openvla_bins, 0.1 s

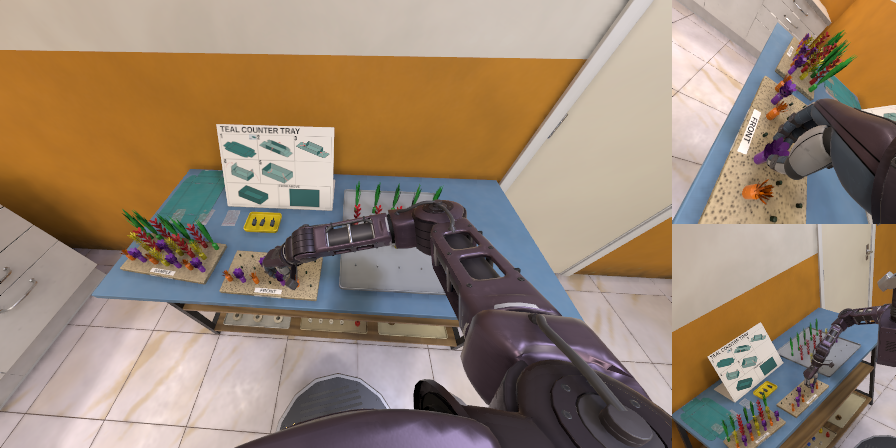R -157 142 627, 0 64 77, -95 -24 21, 14, tips 14 25 104, 20 53 105, 5 52 105, -9 36 47, -18 35 43. Base. Head -12 50. Camera 646, 0 -64 -77

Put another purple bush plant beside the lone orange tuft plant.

128 128 128 128 128 128 56 128 126 128 128 130 128 128 130 128 128 128 128 128 128 128 128 128 128 128 128
